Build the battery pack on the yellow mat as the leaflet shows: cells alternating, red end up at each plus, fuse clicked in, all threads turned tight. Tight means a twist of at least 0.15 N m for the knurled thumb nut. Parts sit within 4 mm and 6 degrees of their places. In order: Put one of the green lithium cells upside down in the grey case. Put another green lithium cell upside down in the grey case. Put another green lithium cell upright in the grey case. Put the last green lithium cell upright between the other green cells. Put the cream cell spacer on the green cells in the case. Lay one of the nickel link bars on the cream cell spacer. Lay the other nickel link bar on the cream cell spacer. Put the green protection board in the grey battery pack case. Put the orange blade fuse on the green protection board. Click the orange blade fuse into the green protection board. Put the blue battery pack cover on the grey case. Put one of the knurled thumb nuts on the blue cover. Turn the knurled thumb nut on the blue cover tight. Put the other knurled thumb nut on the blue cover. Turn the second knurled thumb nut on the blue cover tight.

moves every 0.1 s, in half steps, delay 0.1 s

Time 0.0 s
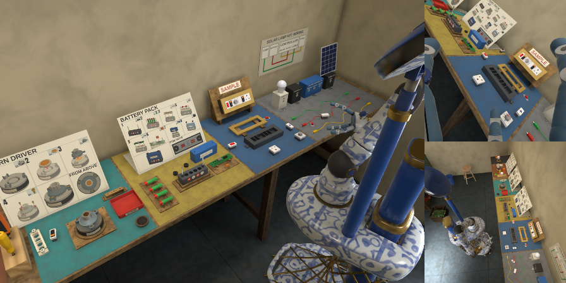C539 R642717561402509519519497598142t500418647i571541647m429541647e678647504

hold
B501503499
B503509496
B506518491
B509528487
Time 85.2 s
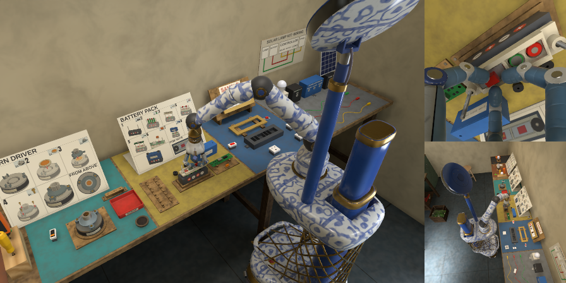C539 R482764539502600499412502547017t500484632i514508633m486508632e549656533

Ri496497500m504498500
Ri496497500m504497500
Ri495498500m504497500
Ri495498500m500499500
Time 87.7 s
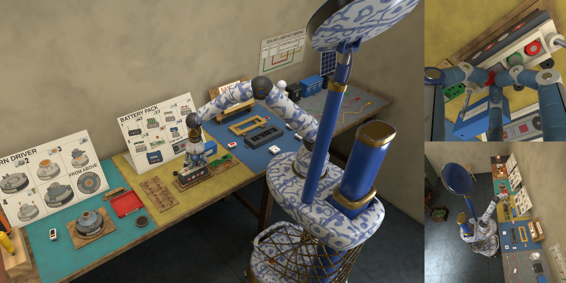C539 R481763540502600499413502550009t500482633i508504632m491506633e549656534

R501500504
Ri499499500
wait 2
R502500506500502500500
hold
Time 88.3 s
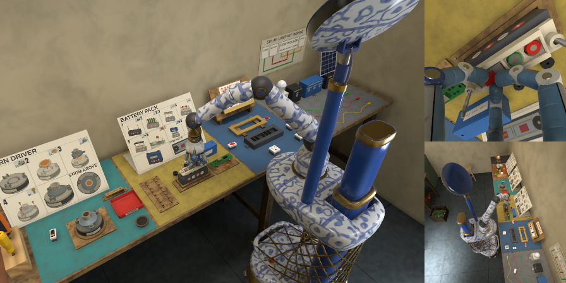C539 R481763540502600499413502550009t500482633i508504632m491506633e549656534

R502500506500502500500
hold
hold
R500500500
hold
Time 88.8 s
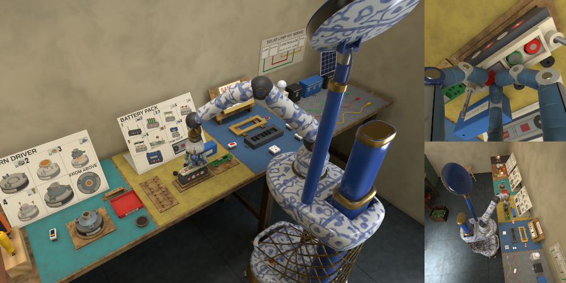C539 R481763540502600499414502551009t500482633i508504632m491506633e549656534

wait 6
Rt500504498i499500500m502496497
R500500500t500501499m501499499
Rt500499500i501500500m499500500
Rt500498500i502501500m499501500
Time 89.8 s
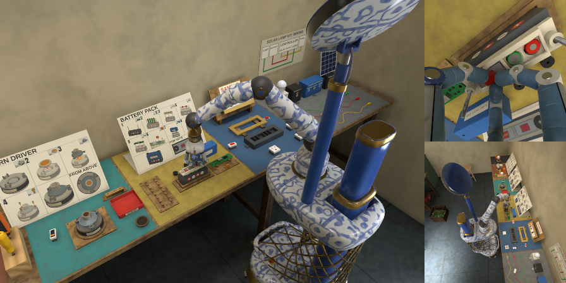C539 R481763540502600499414502551009t500482633i508504632m491506633e549656534

Rt500497500m498501500
Rt500497500i503502500m497502500
Rt500495500i507504500m493504500
Rt500498500i508505500m493503500
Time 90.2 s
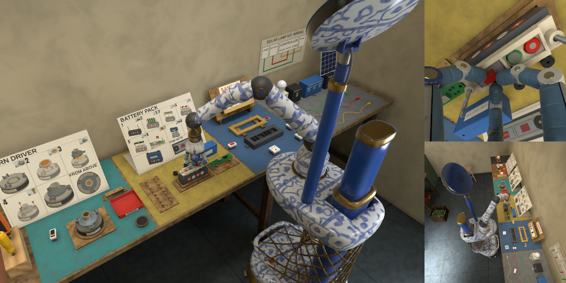C539 R481763540502600499414502551014t500479633i510505632m489507633e549656534

Rt500501500
Rt500503500i503503501
Rt500503500
hold
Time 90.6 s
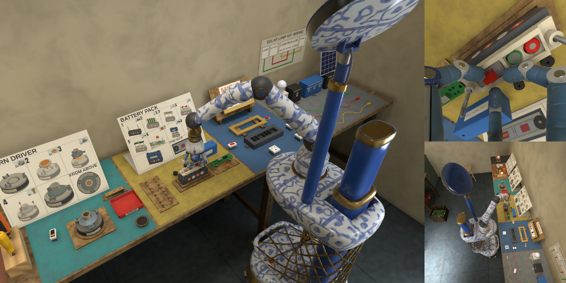C539 R481763540502600499414502551025t500479633i518510633m483510633e549656534

hold
R501494504
R504490505
R503498503
R502510499
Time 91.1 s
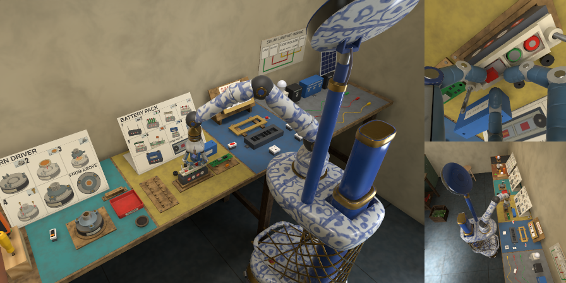C539 R482762541502600499414502551024t500479633i518510633m483510633e549656534

R500510500
hold
R500504500500498500500
hold
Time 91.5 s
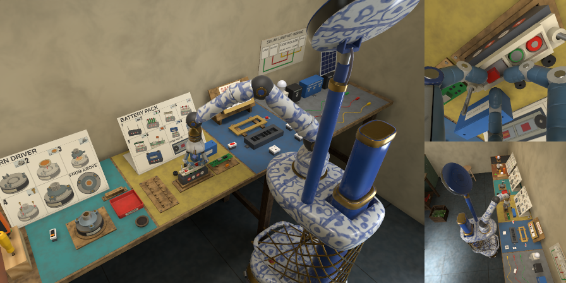C539 R482763541502600498414502551024t500481631i518510633m483510633e549656534

Rt500498503
Rt500500502i497499500m503498500
Rt500503502i495497500m505497500
hold
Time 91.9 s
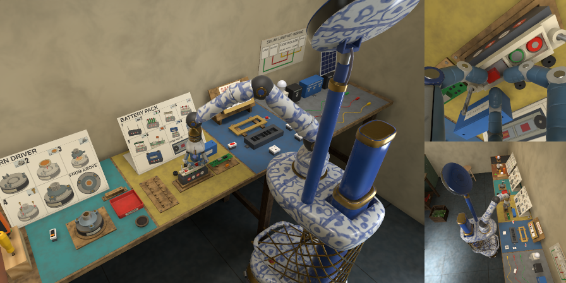C539 R482763540502600498414502550020t500482631i515509633m485509633e549656534

Rt500503501i495497499m505497499
Rt500502501i495497499m505497499
Rt500502501i496497500m505497500
Rt500502501i496498500m504498500
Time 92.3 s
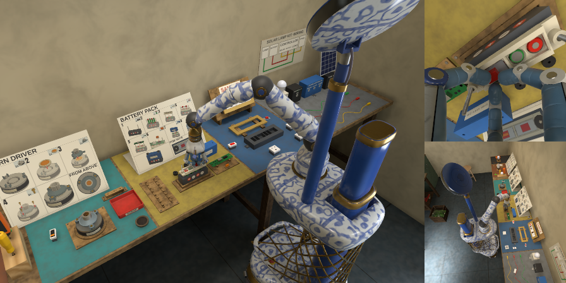C539 R482763540502600498414502550009t500486631i511506633m490506632e549656534

Rt500503501i501500500m504498500
Rt500503501m500500499
Rt500503501
Rt500503502i500501500
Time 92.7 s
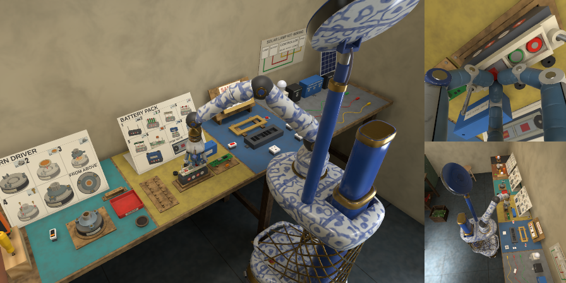C539 R482763540502600498414502550006t500490631i511506633m492506633e549656534

Rt500503502m499500500
Rt500503502
Rt500503502
Rt500499501i498498499m502498499
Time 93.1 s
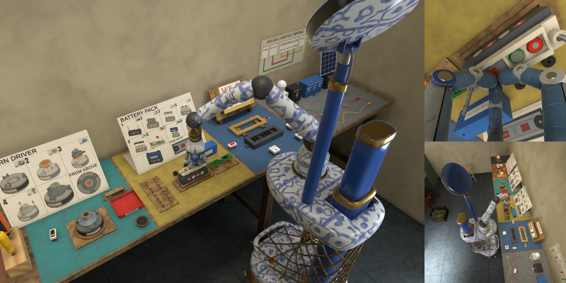C539 R482763540502600498414502550003t500495631i511507633m491506633e549656534

Rt500500499i494496497m505496497
Rt500500499
Rm505497497
Ri495498497
hold
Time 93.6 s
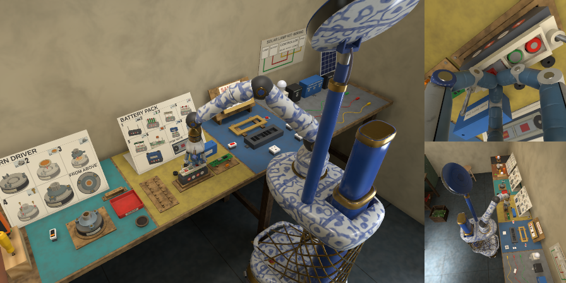C539 R481763540502600498413502550001t500494630i510505632m493505632e549656534

hold
R501502502
R501500502
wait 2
R501500502500498500500
R499500503500496500500
hold
